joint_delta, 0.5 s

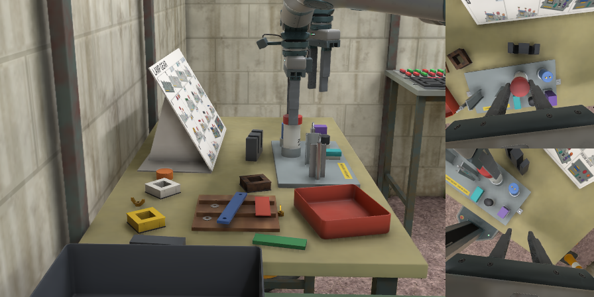R joints 98 69 -95 135 -86 90 -144, 425 -340 168, 0 0 -100, 49 -87 0, 45. L joints 100 -5 -106 90 -80 74 -88, 513 -157 116, 0 1 -100, -1 -100 -1, 50. Torso joints 738. Base. Camera 645 1239 454, 4 -96 -29, -100 -4 0

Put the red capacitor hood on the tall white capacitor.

L491499494499492494501490 B500500500
